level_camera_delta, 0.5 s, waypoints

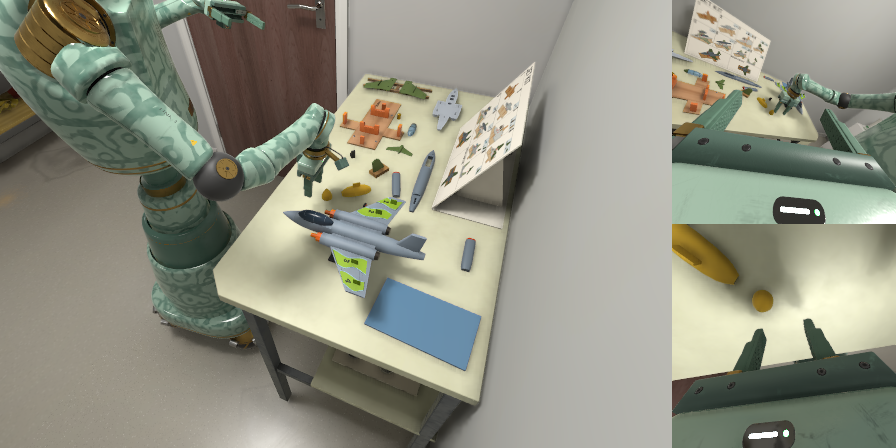R -77 702 763, -11 99 5, -40 1 -92, 54. L -271 412 1142, 71 12 -70, -63 -35 -70, 110. Base. Camera 1540, -1 75 66, 100 2 0

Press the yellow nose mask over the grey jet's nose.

R535490507499500499500 L500500500 B500500500
